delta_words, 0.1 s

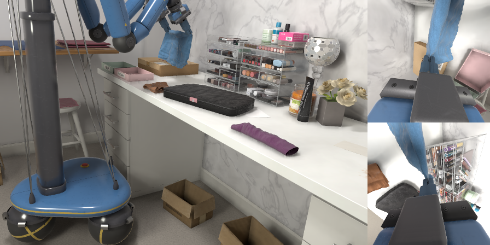R 28 99 1656, 49 81 31, 69 -58 43, 2. L -84 102 1838, 49 81 32, -69 59 -42, 4. Base. Camera 1126, 2 32 95, 100 -6 0

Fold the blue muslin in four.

R right 5 down 2 tipaway 0 open 1 L right 5 down 1 tipaway 0 open 1 B500500500
